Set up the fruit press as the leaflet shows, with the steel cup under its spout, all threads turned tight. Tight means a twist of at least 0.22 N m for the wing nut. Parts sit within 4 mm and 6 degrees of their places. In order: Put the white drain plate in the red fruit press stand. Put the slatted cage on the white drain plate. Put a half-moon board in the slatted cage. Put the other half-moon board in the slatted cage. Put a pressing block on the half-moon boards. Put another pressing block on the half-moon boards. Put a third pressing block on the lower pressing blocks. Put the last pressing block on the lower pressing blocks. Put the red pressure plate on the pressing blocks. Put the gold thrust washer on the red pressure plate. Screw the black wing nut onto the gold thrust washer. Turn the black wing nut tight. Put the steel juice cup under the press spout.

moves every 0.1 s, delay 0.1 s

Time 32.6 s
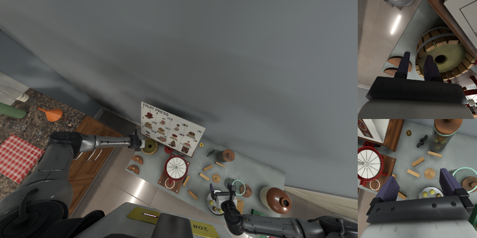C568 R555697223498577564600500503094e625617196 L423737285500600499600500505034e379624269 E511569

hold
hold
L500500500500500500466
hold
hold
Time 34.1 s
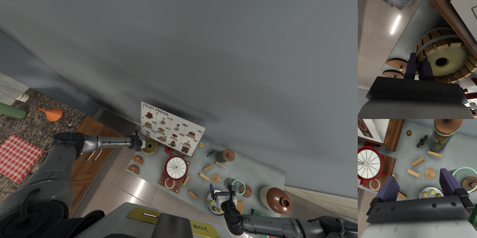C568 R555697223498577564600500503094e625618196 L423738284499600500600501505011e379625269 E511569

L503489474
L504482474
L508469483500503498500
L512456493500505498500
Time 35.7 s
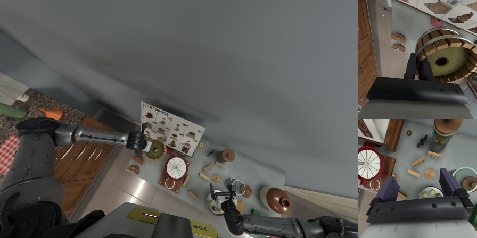C568 R555697223498577564600500503094e625617196 L451676275499600500594501466011e375606281 E511569

L544482485499519498500e541510525
L543483481499519498500e543511522
L541486475499519498500e545513519
L538490472499517498500e545514514
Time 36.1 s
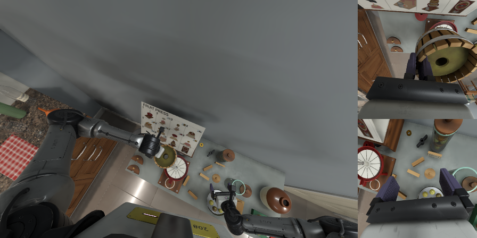C568 R554697223498577564600500503094e625618196 L469669267499600500581500441011e394611291 E511569

L529493474499514499500
L522495479499510499500
L512500488499506498500
L506503493499503498500
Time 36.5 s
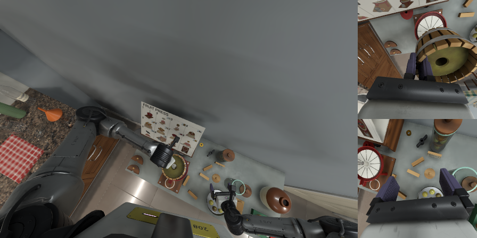C569 R557699225498577564600500503094e627620198 L483670260500600500568500427011e410618296 E511569

L502503498
L501502499498501499500
L501500500498500499500
L500499500
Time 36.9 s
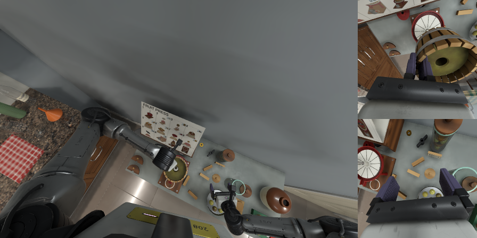C568 R555697223498577564600500503094e625618196 L481670257500600499567499426011e408617293 E511569

hold
hold
L499501501
L499504502
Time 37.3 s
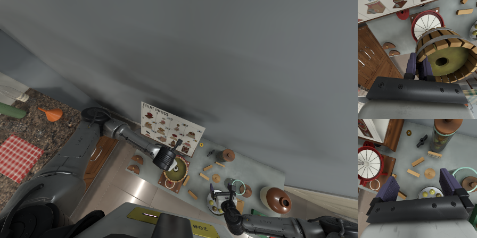C568 R555697223498577564600500503094e625618196 L481670257500600499567499426011e408617293 E511569

L500507502
L500507500
L500510500
L500513500
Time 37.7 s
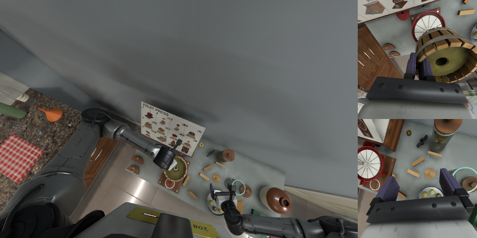C568 R555697223498577564600500503094e625618196 L481674257500600499567499426011e407618292 E511569

L501521500
L501529500
L500534499
L500535500
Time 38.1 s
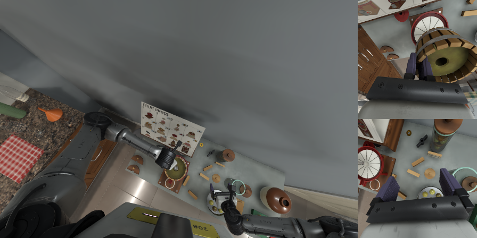C568 R555697223498577564600500503094e625618196 L481686257500600499568499426011e407622289 E511569

L500535500
L500535500
L500533499
L500530499
